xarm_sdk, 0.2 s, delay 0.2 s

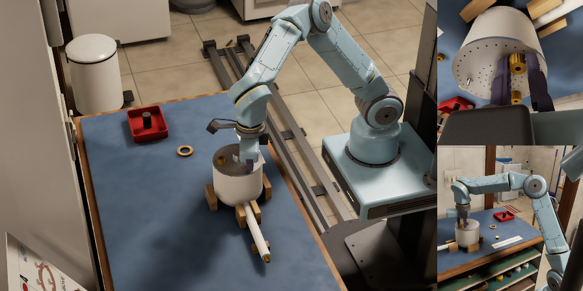R 521 245 1035, 0 0 -100, 32 95 0, 16. Camera 911 1550 2172, -18 -76 -62, -97 26 -3
arm.set_servo_cartesian([521.2, 244.6, 1034.6, 179.9, 0.1, 161.5])
arm.set_gripper_position(194)

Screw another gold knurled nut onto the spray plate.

arm.set_servo_cartesian([517.2, 248.9, 1034.6, 180.0, 0.0, 114.4])
arm.set_gripper_position(5)
